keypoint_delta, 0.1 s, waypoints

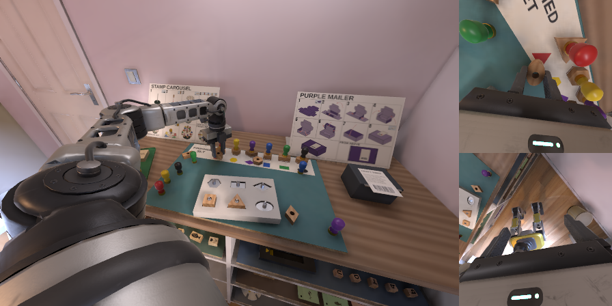R 303 46 -42, 0 100 0, 64 0 -77, 110. L -49 387 552, 0 100 0, 84 0 54, 33. Base. Head 50 35. Camera 440, 0 57 82, 100 0 0

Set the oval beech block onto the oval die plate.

R500501500 L518465470471500485528500516 B499500500
